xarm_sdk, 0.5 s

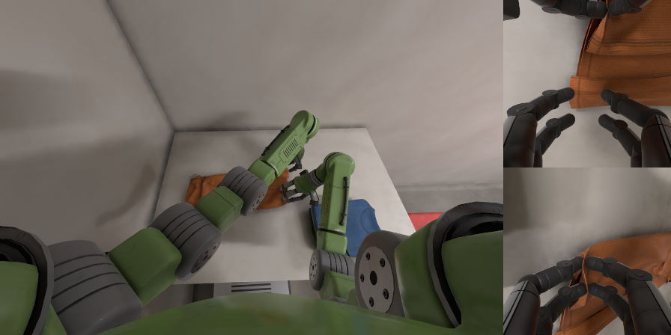R 393 -161 37, -4 54 -84, -6 84 54, 0, tips 18 -10 144, 18 5 143, -18 8 144, -18 -7 144. L 524 -172 57, -1 10 -99, -7 99 10, 30, tips 18 23 147, 18 -23 147, -18 -23 147, -18 23 146. Base. Head -3 58. Camera 102 -6 741, 53 -3 -85, -5 -100 0
right.set_servo_cartesian([393.1, -160.6, 37.0, 147.2, 0.0, -175.7])
right.set_gripper_position(0)
right.move_thumb(18.5, -9.7, 144.5)
right.move_index(18.4, 5.4, 142.8)
right.move_middle(-18.4, 8.2, 143.7)
right.move_ring(-18.4, -7.4, 143.6)
left.set_servo_cartesian([524.3, -172.0, 56.6, 174.0, 0.2, -175.7])
left.set_gripper_position(202)
left.move_thumb(18.2, 22.9, 146.7)
left.move_index(18.4, -23.1, 146.7)
left.move_middle(-18.4, -22.8, 146.6)
left.move_ring(-18.4, 22.9, 146.5)
base.move(0.0, 0.0, 0.0)
head.move(-3.0, 57.9)

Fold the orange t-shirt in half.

right.set_servo_cartesian([393.2, -160.7, 36.9, 147.2, 0.0, -175.7])
right.move_thumb(18.5, 9.0, 134.4)
right.move_index(18.4, -18.1, 129.0)
right.move_middle(-18.4, -16.6, 129.6)
right.move_ring(-18.4, 17.9, 129.0)
left.set_servo_cartesian([523.1, -179.2, 39.4, 174.0, 0.2, -175.7])
left.set_gripper_position(203)
left.move_thumb(18.2, 22.8, 146.8)
left.move_index(18.4, -23.2, 146.6)
left.move_middle(-18.4, -22.9, 146.6)
left.move_ring(-18.4, 22.9, 146.4)
